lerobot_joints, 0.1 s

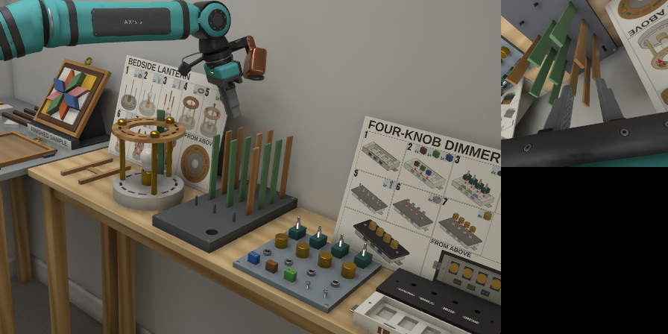R joints 28 13 76 -8 74 10, 752 -395 245, 19 -25 -95, 60 80 -10, 32. Camera -410 -1043 619, 83 42 -36, 47 -88 7
{"j1.pos": 27.5, "j2.pos": 13.4, "j3.pos": 75.8, "j4.pos": -8.3, "j5.pos": 74.3, "j6.pos": 9.7, "grip.pos": 29}

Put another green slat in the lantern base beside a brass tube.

{"j1.pos": 32.0, "j2.pos": 17.0, "j3.pos": 70.9, "j4.pos": -2.3, "j5.pos": 76.6, "j6.pos": -5.7, "grip.pos": 29}
